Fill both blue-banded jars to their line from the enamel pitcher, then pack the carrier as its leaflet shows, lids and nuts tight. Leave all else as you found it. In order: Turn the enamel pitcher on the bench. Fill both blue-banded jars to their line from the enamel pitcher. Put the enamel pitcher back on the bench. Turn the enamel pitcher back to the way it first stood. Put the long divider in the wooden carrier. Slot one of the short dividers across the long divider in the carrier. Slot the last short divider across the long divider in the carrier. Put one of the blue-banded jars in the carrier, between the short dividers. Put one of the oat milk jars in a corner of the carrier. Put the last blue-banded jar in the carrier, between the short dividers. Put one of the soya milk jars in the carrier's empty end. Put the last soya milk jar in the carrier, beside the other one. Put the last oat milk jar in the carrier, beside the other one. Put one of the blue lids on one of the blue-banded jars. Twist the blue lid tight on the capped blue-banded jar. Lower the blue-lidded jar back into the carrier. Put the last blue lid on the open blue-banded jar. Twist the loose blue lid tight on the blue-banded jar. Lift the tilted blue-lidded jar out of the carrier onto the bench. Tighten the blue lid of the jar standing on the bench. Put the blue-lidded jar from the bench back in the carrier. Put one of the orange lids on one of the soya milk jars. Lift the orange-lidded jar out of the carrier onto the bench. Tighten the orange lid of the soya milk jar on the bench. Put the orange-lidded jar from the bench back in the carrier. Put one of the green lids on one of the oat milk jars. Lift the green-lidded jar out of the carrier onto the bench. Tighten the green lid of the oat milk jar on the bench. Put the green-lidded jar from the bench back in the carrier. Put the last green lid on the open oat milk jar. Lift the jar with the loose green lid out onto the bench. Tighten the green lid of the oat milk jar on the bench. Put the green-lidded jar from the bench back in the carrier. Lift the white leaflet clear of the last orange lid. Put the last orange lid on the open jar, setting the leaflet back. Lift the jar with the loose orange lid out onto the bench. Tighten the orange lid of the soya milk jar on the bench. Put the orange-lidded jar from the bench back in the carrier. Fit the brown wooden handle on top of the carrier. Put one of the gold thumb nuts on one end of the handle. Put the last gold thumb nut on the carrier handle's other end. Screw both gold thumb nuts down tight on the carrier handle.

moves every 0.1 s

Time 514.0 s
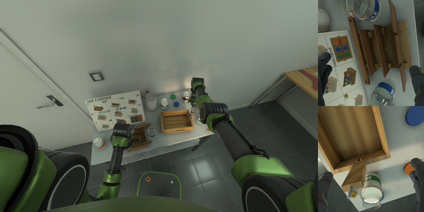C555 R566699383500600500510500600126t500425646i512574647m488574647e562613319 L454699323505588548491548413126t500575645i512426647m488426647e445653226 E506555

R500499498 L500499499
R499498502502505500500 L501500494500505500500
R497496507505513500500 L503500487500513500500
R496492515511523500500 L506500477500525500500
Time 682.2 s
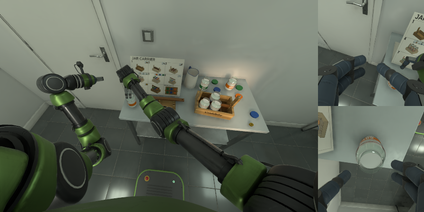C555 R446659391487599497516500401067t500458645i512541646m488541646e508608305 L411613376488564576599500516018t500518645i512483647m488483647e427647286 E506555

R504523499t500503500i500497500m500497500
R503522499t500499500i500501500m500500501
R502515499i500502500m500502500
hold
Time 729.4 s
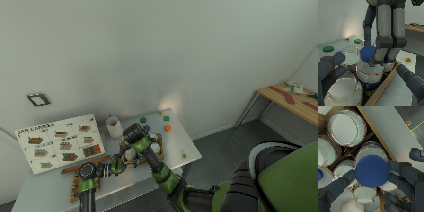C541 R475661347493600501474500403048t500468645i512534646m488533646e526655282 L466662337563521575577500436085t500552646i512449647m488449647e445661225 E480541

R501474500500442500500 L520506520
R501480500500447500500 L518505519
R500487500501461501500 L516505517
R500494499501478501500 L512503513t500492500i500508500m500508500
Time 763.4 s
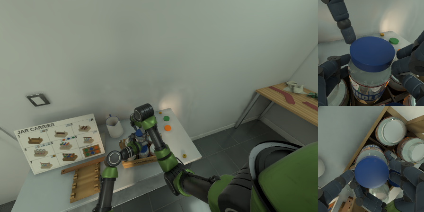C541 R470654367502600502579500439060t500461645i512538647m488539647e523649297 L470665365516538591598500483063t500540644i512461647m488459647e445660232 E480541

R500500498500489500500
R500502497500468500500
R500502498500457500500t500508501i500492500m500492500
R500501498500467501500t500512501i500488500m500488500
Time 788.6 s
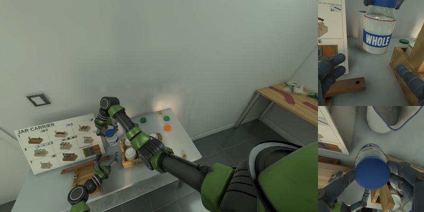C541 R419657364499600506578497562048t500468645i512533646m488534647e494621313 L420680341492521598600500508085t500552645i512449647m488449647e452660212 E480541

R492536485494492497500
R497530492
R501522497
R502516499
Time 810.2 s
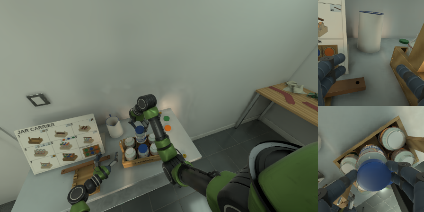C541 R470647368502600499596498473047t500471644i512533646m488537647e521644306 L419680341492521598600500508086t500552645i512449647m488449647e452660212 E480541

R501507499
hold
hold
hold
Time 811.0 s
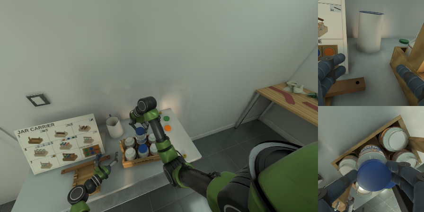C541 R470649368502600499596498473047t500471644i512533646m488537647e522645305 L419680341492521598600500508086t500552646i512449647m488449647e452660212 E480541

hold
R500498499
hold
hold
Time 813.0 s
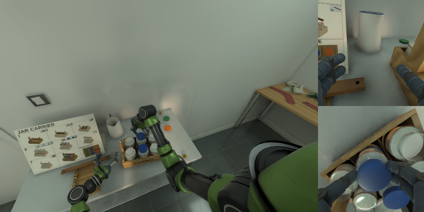C541 R469666369502600496596497472047t500471644i512533646m488537647e525648300 L419680341492521598600500508086t500552646i512449647m488449647e452660212 E480541

R500509499t500508498i500492499m500491499
Rt500499500i500501500m500501500
Rt500498500i500502500m500502500
Rt500498500i500503500m500503500
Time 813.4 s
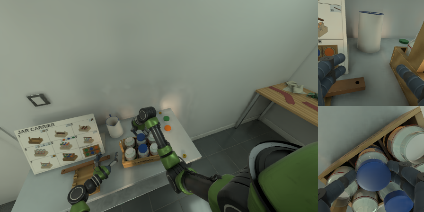C541 R469669370502600496596497472051t500468644i512535646m488539647e525649300 L419680341492521598600500508086t500552645i512449647m488449647e452660212 E480541

Rt500497500i500504500m500504500
Rt500490501i500506500m500506500
Rt500491501m500503500
Ri500503500m500499500
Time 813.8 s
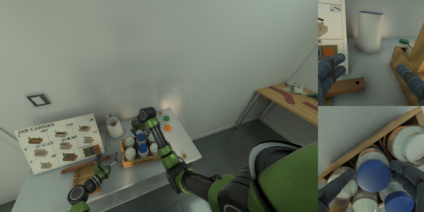C541 R469669369502600496596497472064t500460645i512540646m488544647e526649299 L419680341492521598600500508086t500552646i512449647m488449647e452660212 E480541

Rt500498500m500497500
R501498499
R501492499
R501484499
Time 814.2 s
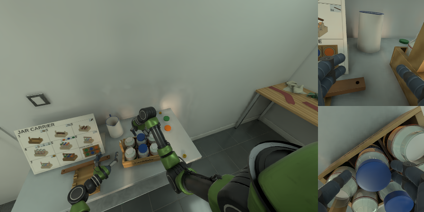C541 R469668369502600496596497472065t500459645i512541646m488541647e525649299 L419680341492521598600500508086t500552645i512449647m488449647e452660212 E480541

R501479500
R501479499
R500485499
R500492499
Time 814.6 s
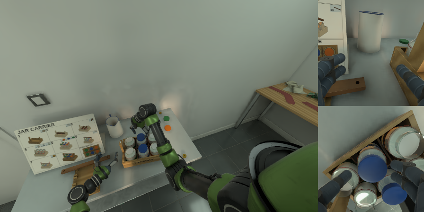C541 R469662369502600496596497472065t500459645i512541646m488541647e524648302 L419680341492521598600500508086t500552646i512449647m488449647e452660212 E480541

hold
hold
hold
R505497509503500500500t500495500i500504500m500504500
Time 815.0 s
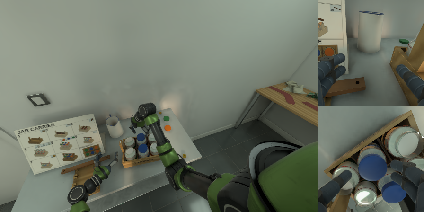C541 R469661369502600496596497472065t500459645i512541646m488541647e524647302 L419680341492521598600500508086t500552646i512449647m488449647e452660212 E480541

R510496520505501501500
R518495538508503502500
R526497550509506503500
R536505555508510503500
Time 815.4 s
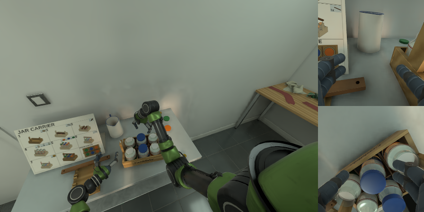C541 R474660380500600503595501469073t500454645i512544646m488544647e526646306 L419680341492521598600500508086t500552646i512449647m488449647e452660212 E480541

R546515552505514502500
R553526543501516501500
R558532535499517499500
R560536530499515498500
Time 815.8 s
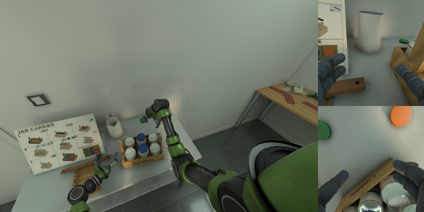C541 R490668397499600506588503453073t500454645i512544646m488545647e532645309 L419680341492521598600500508086t500552646i512449647m488449647e452660212 E480541

R560537527500514497500
R558537527501512497500
R554535525502510497500
R544528521502508497500
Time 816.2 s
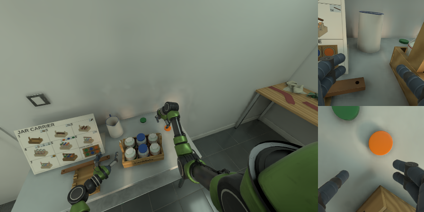C541 R510681406503600505580500440073t500454645i512544646m488545647e539646310 L419680341492521598600500508086t500552645i512449647m488449647e452660212 E480541

R533520515502506498500
R518511508
hold
hold
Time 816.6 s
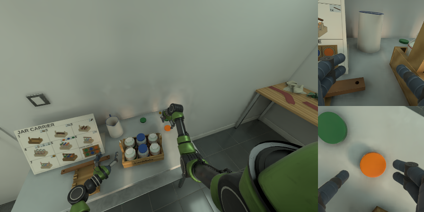C541 R519686411505600507577500436073t500454645i512544646m488545647e541645311 L419680341492521598600500508086t500552646i512449647m488449647e451660212 E480541

hold
hold
hold
R501506498
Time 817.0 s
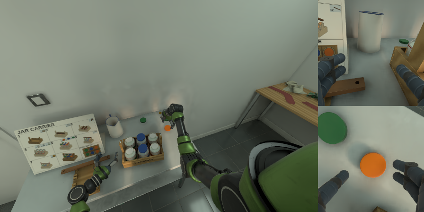C541 R519686411505600507577500436073t500454645i512544646m488545647e542645311 L419680341492521598600500508086t500552646i512449647m488449647e452660212 E480541

R502513497t500501500i500499500
R502519497t500505500i500496500m500497500
R501520497501501500500t500501500i500499500m500500499
R501518498t500505500i500496500m500496500
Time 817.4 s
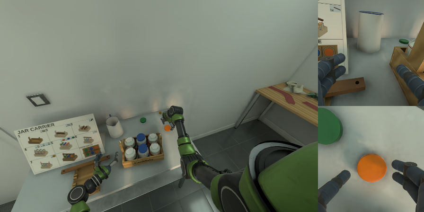C541 R519692410505600507577500436069t500456645i512542646m488543647e542646310 L419680341492521598600500508086t500552646i512449647m488449647e452660212 E480541

R500516498t500499500i500501500m500499500
R500510499t500499500
Rm500501500
hold
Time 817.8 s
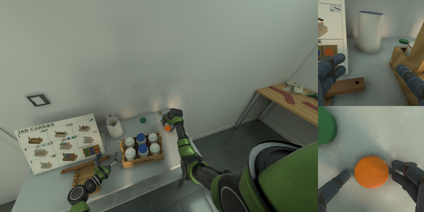C541 R519696410505600507576501435069t500456645i512543646m488542646e542647309 L419680341492521598600500508086t500552646i512449647m488449647e452660212 E480541

Rt500505500i500495500m500496500
Rt500512500i500488500m500488500
Rt500512500i500488500
Rt500512500i500488500m500488500
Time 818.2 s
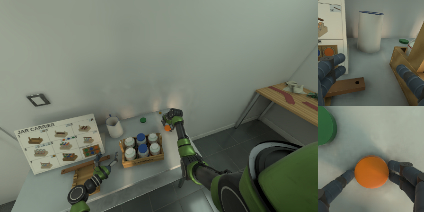C541 R519696410506600507576500435053t500465645i512535646m488535646e542647309 L419680341492521598600500508086t500552646i512449647m488449647e451660212 E480541

Rt500501500i500499500m500501500
Rt500505498i500497499m500498499
Rt500510498i500494499m500494499
Rt500510498i500492499m500493499
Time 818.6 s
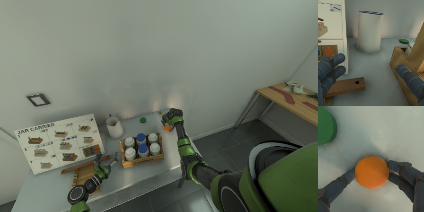C541 R519696410506600507576500435052t500466645i512534647m488535646e542647309 L419680341492521598600500508086t500552646i512449647m488449647e452660212 E480541

Rt500511498i500490498m500491499
hold
Rm500491499
hold
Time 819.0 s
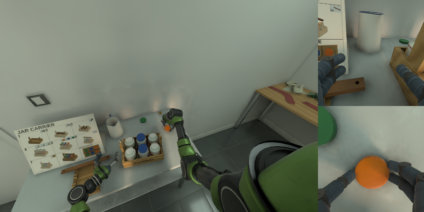C541 R519696410506600507576500435051t500467645i512534646m488535646e542647309 L419680341492521598600500508086t500552645i512449647m488449647e451660212 E480541

hold
R500490499500499500500
R497479497
R489466489502495500500
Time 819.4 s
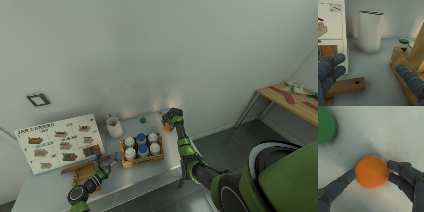C541 R519694410506600507577500436051t500466645i512534646m488534646e542647309 L419680341492521598600500508086t500552646i512449647m488449647e452660212 E480541

R478458479503490500500
R468452469505485501500
R461449464505483501500
R456448463505482501500
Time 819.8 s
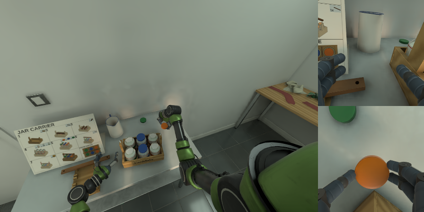C541 R510678402504599513585504448051t500466645i512534646m488534646e540649304 L419680341492521598600500508086t500552646i512449647m488449647e452660212 E480541

R452450463505482502500
R450454461505481502500
R450460456504481502500
R454467447502482501500
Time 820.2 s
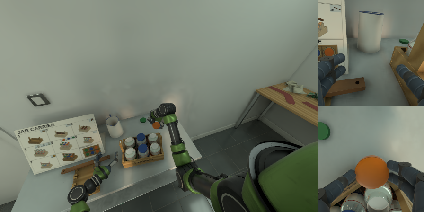C541 R493662389498598520594508468051t500466645i512534646m488534646e535651300 L419680341492521598600500508086t500552646i512449647m488449647e452660212 E480541

R461474439499485501500
R476484432493489501500
R492492429489494500500
R515502435490497497500
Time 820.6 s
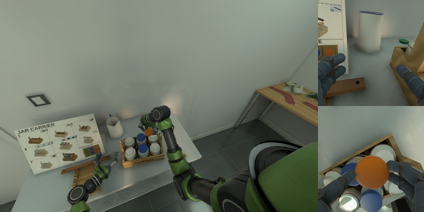C541 R484656367495599515598508481051t500466645i512534646m488534646e534654293 L419680341492521598600500508086t500552646i512449647m488449647e452660212 E480541

R531510445494499495500
R532517463497499494500
R524520479
R512515492
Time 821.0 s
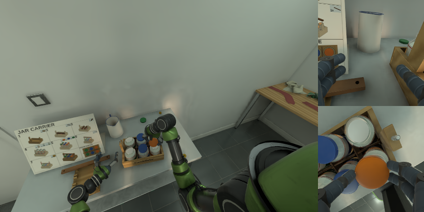C541 R492660352500599510598502483051t500466645i512534646m488534646e539658282 L419680341492521598600500508086t500552645i512449647m488449647e451660213 E480541

R505509497500500499500
hold
hold
R500499499
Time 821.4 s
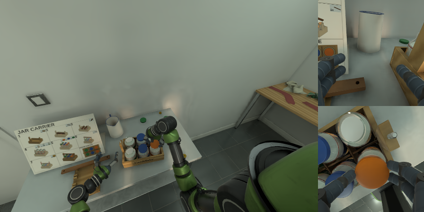C541 R494663352501599510598501483051t500466645i512534646m488534646e540658280 L419680341492521598600500508086t500552646i512449647m488449647e452660212 E480541

R500500499
R500503500499500500500
R500507500
R500509500
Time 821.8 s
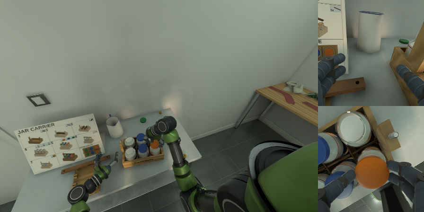C541 R494664352501600509598500483051t500466645i512534646m488534646e540658280 L419680341492521598600500508086t500552646i512449647m488449647e452660212 E480541

R500510500499500500500
R501509499
R501508499
R501505499
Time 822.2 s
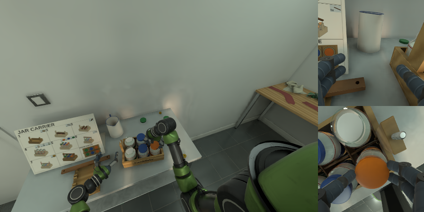C541 R494667352501600508598500483051t500466645i512534646m488534646e541659278 L419680341492521598600500508086t500552646i512449647m488449647e452660212 E480541

hold
hold
Rt500519495i500484497m500485497 L504493493504496501500
R500502499500501500500t500531489i500474493m500475493 L511485486508493502500
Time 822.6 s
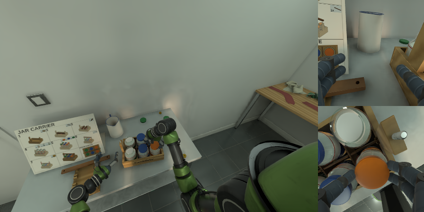C541 R494667352501600509598500483050t500467645i512534646m488534646e541659279 L419680341491520598600500509086t500552646i512449647m488449647e452660212 E480541

R500501499500508500500t500534487i500471492m500472492 L525475476513492502500
R501501499500517500500t500534487i500470491 L537471469515493501500
R501501499500529500500m500471492 L542483457511492500500
R501501500500537500500 L539500446504491499500
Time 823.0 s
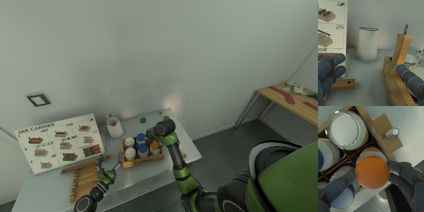C541 R494667352503600508594500467049t500468644i512534646m488534646e541659277 L429671332482505598598499518086t500552645i512449647m488449647e457656196 E480541

R500501500501537500500 L530514436496490498500
R500498499501530500500 L523520431492490499500
R500488499501519500500 L517518430491492499500
R500475499 L515515433491494498500
